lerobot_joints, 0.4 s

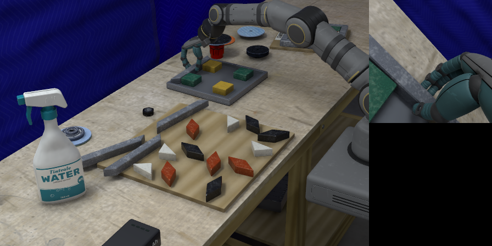R joints 7 54 -12 51 23 41 -22, 693 -113 33, 1 -1 -100, 100 -4 1, 19, tips 12 23 105, 20 54 105, 6 54 105. Torso joints 510. Base. Camera -267 1331 802, 50 -72 -49, -83 -55 -4
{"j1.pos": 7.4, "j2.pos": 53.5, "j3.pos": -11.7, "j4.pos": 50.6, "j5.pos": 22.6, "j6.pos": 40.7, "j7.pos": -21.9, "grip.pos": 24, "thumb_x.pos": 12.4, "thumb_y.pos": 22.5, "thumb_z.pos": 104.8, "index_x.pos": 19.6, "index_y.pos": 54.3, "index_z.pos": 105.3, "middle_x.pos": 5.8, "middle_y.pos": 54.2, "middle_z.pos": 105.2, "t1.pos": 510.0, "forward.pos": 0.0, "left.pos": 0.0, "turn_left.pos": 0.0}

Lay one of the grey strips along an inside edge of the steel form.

{"j1.pos": 7.4, "j2.pos": 53.4, "j3.pos": -11.8, "j4.pos": 50.0, "j5.pos": 22.5, "j6.pos": 41.4, "j7.pos": -21.7, "grip.pos": 33, "thumb_x.pos": 12.4, "thumb_y.pos": 18.4, "thumb_z.pos": 104.8, "index_x.pos": 19.2, "index_y.pos": 58.5, "index_z.pos": 105.3, "middle_x.pos": 5.8, "middle_y.pos": 59.0, "middle_z.pos": 105.2, "t1.pos": 510.1, "forward.pos": 0.0, "left.pos": 0.0, "turn_left.pos": 0.0}
